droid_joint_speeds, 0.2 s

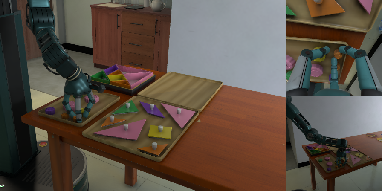R joints 52 32 51 39 -95 74, 408 -310 24, 0 0 -100, -60 -80 0, 29, tips 0 -23 152, 20 12 152, -20 11 152. Torso joints 707. Base. Camera 828 -1194 530, -19 90 -40, 97 23 4

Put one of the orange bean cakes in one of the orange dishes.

[0.00, 0.00, 0.00, 0.00, 0.00, 0.00, 0.83, 0.000, -0.004, 0.000, 0.006, 0.000, 0.000, -0.001, 0.000, 0.000, 0.000, 0.000, 0.000, 0.00]
